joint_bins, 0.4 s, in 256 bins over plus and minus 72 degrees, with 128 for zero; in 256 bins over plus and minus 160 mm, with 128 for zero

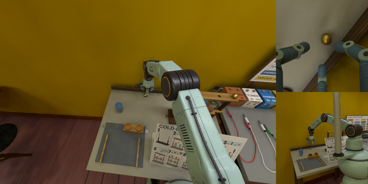R joints -18 60 57 -3 56 20, 609 202 808, 0 -1 -100, 100 -1 0, 50, tips 0 -33 146, 29 17 146, -28 17 146. Torso joints 273. Base. Head 6 52. Camera 48 218 1516, 61 6 -79, 10 -99 0

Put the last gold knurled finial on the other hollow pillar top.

127 132 122 128 130 128 90 128 128 128 128 128 128 128 128 128 128 128 128 128 128 128
